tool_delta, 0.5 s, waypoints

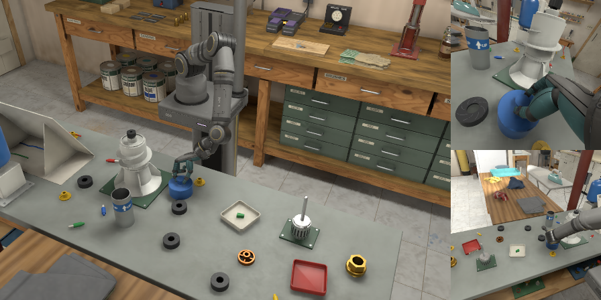R -142 960 1114, -19 87 -46, -93 0 37, 8, tips 14 24 104, 14 53 105, 5 38 53. Base. Camera 1014, 1 60 80, 100 -2 0

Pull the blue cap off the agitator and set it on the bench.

R500500500500500500505t500496500i501503500m500500501 B500500500
